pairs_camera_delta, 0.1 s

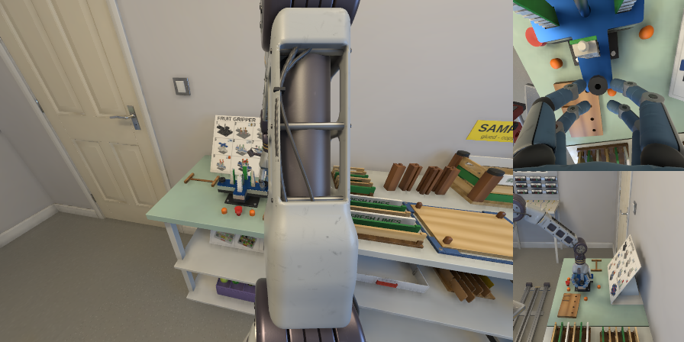R 51 52 728, 0 86 52, 34 -49 81, 34, tips 19 -25 147, 18 25 147, -18 21 146, -18 -21 146. Base. Head -52 31. Camera 511, 0 -86 -51

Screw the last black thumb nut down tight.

position x=+0 y=+0 z=+0 grip=-2 thumb thumb_x=+0 thumb_y=+1 thumb_z=+0 index index_x=+0 index_y=-2 index_z=+0 middle middle_x=+0 middle_y=+3 middle_z=+0 ring ring_x=+0 ring_y=-3 ring_z=+1 | base forward=+0 left=+0 turn_left=+0.0
